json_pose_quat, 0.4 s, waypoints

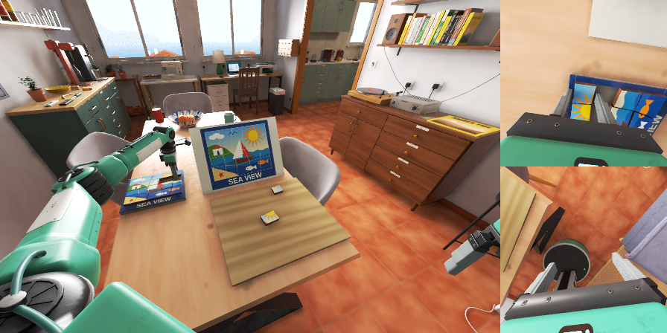R 425 -285 253, 0 0 -100, 0 -100 0, 110. L 634 681 35, 0 1 -100, -74 -68 -1, 45. Base. Camera 135 38 580, 74 34 -58, 41 -91 0
{"right": {"position": [0.425, -0.285, 0.253], "rotation": [0.001, 1.000, 0.000, -0.001], "gripper": 0.110}, "left": {"position": [0.634, 0.681, 0.035], "rotation": [0.005, -0.916, 0.401, 0.000], "gripper": 0.045}, "base": [0.000, 0.000, 0.000]}

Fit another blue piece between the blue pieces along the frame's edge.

{"right": {"rotation": [0.000, 1.000, 0.000, -0.001]}, "left": {"position": [0.616, 0.666, 0.062], "rotation": [0.005, -0.916, 0.401, -0.001], "gripper": 0.050}}
